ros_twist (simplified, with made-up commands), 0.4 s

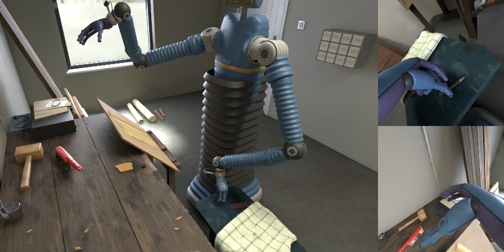R 793 -297 1341, 65 41 -64, 47 -88 -8, 116, tips 15 -27 139, 23 111 142, 6 111 142, -11 112 137. L 290 224 381, 3 -4 -100, -35 -94 3, 25, tips 15 -21 144, 24 -62 142, 6 -62 142, -9 -31 71. Camera 1142 1066 1569, -51 -71 -48, -81 58 1

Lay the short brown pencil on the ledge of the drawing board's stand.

right_twist: {linear: {x: 0.000, y: 0.000, z: 0.000}, angular: {x: 0.00, y: 0.00, z: 0.00}}
right_gripper: {position: 0.116}
right_thumb: {thumb_x: 0.000, thumb_y: 0.000, thumb_z: 0.000}
right_index: {index_x: 0.000, index_y: 0.000, index_z: 0.000}
right_middle: {middle_x: 0.000, middle_y: 0.000, middle_z: 0.000}
right_ring: {ring_x: 0.000, ring_y: 0.000, ring_z: 0.000}
left_twist: {linear: {x: -0.001, y: 0.000, z: -0.024}, angular: {x: 0.00, y: 0.00, z: 0.00}}
left_gripper: {position: 0.026}
left_thumb: {thumb_x: 0.000, thumb_y: 0.000, thumb_z: 0.000}
left_index: {index_x: 0.000, index_y: 0.000, index_z: 0.000}
left_middle: {middle_x: 0.000, middle_y: 0.000, middle_z: 0.000}
left_ring: {ring_x: 0.000, ring_y: 0.000, ring_z: 0.000}
